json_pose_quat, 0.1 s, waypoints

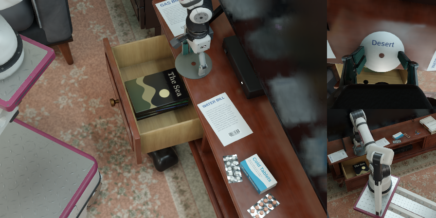R 751 -426 210, 1 -1 -100, -63 -78 0, 85. Camera -132 -760 1457, 46 23 -85, 46 -89 1
{"arm": {"position": [0.751, -0.426, 0.210], "rotation": [0.003, 0.942, -0.334, 0.007], "gripper": 0.085}}

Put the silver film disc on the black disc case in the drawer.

{"arm": {"position": [0.729, -0.404, 0.206], "rotation": [0.001, 0.945, -0.327, 0.005]}}
